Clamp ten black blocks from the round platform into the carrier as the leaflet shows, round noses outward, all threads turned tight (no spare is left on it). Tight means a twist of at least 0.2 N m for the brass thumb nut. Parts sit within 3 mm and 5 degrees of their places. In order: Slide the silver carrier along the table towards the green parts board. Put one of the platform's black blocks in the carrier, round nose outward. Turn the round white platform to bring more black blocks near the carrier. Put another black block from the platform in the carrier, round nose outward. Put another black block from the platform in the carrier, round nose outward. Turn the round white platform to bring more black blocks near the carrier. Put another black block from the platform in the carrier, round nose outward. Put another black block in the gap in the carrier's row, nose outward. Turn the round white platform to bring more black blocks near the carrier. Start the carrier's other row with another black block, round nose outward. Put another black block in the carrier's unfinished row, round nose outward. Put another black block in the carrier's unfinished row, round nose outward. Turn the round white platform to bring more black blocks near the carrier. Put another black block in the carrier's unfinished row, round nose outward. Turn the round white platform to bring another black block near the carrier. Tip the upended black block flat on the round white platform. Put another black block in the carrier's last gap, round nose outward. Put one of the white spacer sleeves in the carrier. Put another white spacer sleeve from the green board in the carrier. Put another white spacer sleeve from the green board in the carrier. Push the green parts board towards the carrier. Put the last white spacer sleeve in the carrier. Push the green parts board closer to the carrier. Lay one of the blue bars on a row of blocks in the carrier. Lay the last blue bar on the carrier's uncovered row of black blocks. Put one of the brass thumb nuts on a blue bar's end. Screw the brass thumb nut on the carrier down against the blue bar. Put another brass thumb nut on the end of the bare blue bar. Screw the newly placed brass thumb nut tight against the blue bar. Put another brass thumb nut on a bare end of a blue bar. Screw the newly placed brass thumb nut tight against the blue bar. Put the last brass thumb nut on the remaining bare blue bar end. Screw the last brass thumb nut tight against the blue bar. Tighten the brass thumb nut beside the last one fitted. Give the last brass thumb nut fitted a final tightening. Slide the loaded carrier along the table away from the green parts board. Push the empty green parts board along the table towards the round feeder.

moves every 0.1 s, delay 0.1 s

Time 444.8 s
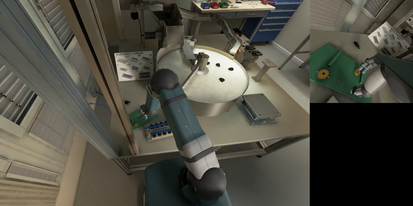C551 R478710389499600499460501592052t515513624i524580625m507581625e507574334

R491511528
R495507517501500500500
R498502507
hold
hold
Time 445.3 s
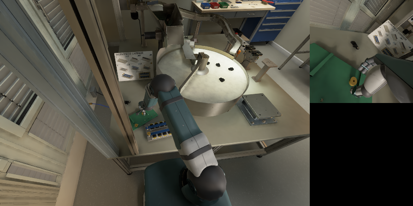C551 R474714400500600499460501591052t515513624i524580625m507581625e506584338

hold
R501509500t500506500i500495500m500495500
R501517499
R500519500i500495500m500495500
R500515500t500503500i500499500m500498500
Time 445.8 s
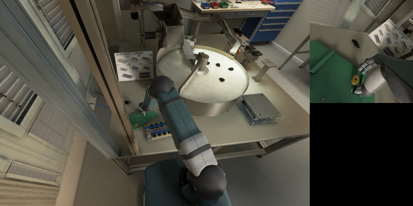C551 R475719400500600499460501591044t515518624i524576625m507577625e506586339

R501509499t501514497i499493499m499493498
Rt500505499i500497500m500497499
Rt501516497i499491499m499491498
R500500500t499494501i501502500m500502501
Rt499500501i500497500m500497501
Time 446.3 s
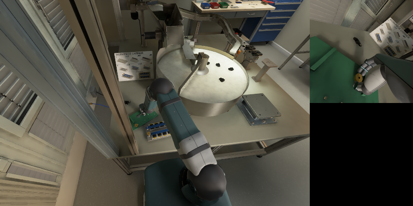C551 R475722400500600500460500591024t516530622i523569625m506569624e505590340

Rt499505502i501491501m500491502
Rt500508501i500490501
Rt500506500m500493500
Ri499501499m500499498
Rt501508497i499499498m500498497
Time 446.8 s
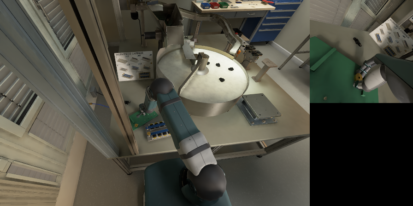C551 R475722400500600500460500591019t515529625i524563626m506564627e505590340

Rt501512496i499497498m500496497
Rt501510497
R500498500t501510497i499494499m500493498
R500491500
R500482500
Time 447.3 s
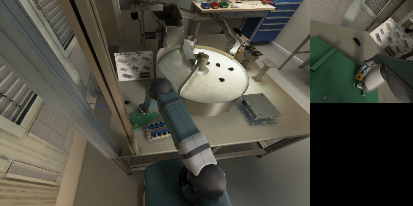C551 R475721399500600499460501591018t515531624i524565625m506565625e505590340

R500479500
R500481500
R500488501
hold
R500500499
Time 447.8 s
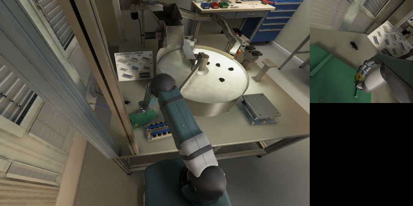C551 R475713400500600500460500591018t515531624i524564625m506564625e506583337

hold
R500499498
R503496490
R507492478501499500500
R511487466
R513484457500499500500
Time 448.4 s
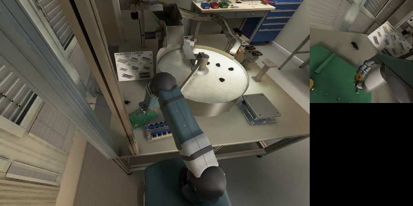C551 R476712395500600500459500591018t515531624i524564625m506564625e507579336

R514483452
R514483451499499500500
R513484455500499500500
R511487461500498500500
R508498473
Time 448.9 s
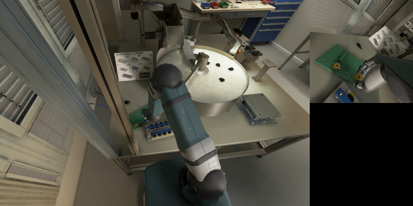C551 R483703371499600501457499590018t515531624i524564625m506564625e508565328

R504507485
R502508493
Rt500511497
hold
hold
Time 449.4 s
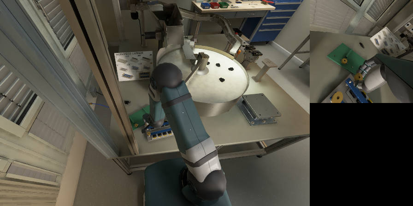C551 R485704363499600500456499590018t515531624i524564625m506564625e508564327

hold
R499502501
R499505501
R499506500
R500506500
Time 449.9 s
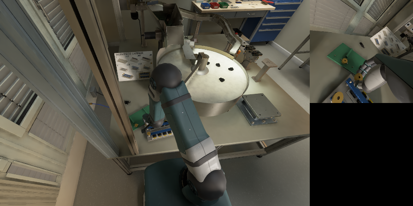C551 R485705363499600500456499590018t515531624i524564625m506564625e507565327

R500506500
R500506500
R500505500
R500505500
R500505500
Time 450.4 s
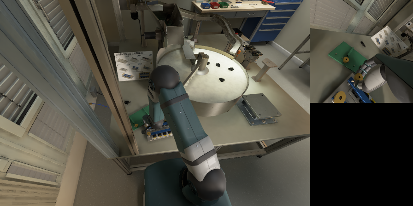C551 R485708363499600500456499590018t515531624i524564625m506564625e506568329

R500506500
R500506500
R500506500
R500505499
R500505499
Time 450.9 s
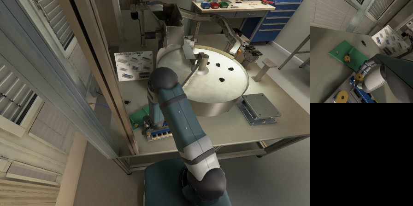C551 R485711363499600500456499590018t515531624i524564625m506564625e506571331

R500505500
R500506500
R500504500
hold
R500500500
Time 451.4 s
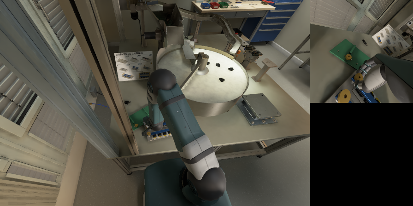C551 R485714363499600500456499590018t515531624i524564625m506564625e505573332

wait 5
R500500501t500506498i500498499m500497499
R500499501t500499500i500499500m500499500
Rt500498500i500502500m500502500
R500497500t500496500i500505500m500505500
R500488500t500491500i500511500m500511500
R500480500499500500500t500490500m500509500
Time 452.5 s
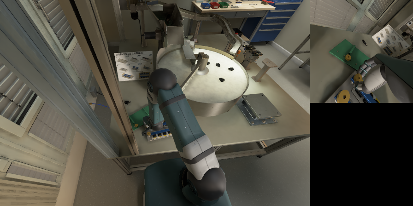C551 R485712363499600500456499590025t514527624i524567625m506567625e505573331

R500480500495500498500t501493500i500506500
R499484501492500496500i500501500
R499491503489500494500
R499497502486500493500
R498499502484500492500
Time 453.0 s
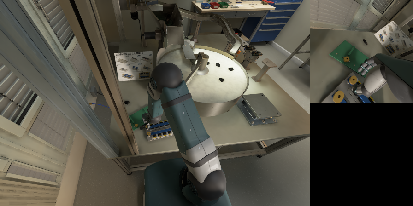C551 R485705364506599487456514589041t515519624i524574625m506575625e508564326

R498499503484500492500
R499499503484500492500
R499500502484500492500
R499500502484500492500
R498500502485500492500
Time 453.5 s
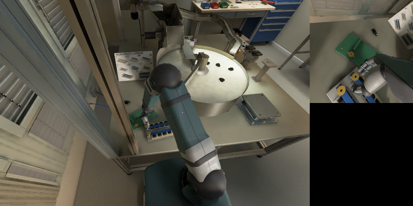C551 R484704363519589459461545580041t515519624i524574625m506575625e507565327

R499500502488500494500
R499500501492500496500
R500500500496500498500
hold
hold
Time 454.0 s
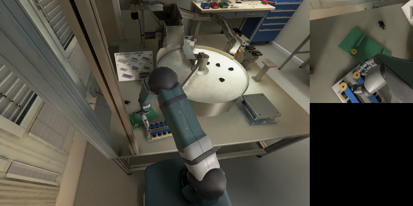C551 R484704363526580446465560572041t515519624i524574625m506575625e506570330

R503502495
R505504491
R505505490
R504505491
R503507493
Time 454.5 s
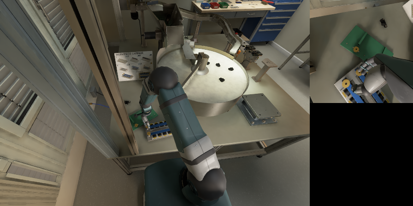C551 R486705360526580446465560572041t515519624i524574625m506575625e506570330

R502507497500503500500
R499505498500522500500
R498505498499543500500i500502500
R497504499499553500500
R497503499499555500500i500504500
